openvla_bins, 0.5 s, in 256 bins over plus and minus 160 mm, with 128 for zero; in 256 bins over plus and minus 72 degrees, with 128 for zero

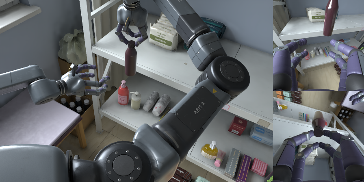R -14 -223 975, 2 46 89, -97 -22 13, 22, tips 22 -20 176, 22 21 175, -22 8 175, -22 -6 175. L -168 -62 1023, 65 -26 71, 70 55 -45, 71, tips 22 45 176, 22 -45 176, -22 -46 176, -22 45 176. Camera 1299, 5 -68 -73

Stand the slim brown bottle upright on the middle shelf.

217 109 137 128 128 128 12 128 132 126 128 123 125 128 123 124 128 132 124 124 129 124 128 128 128 121 128 128 128 128 128 128 128 128 128 128 128 128
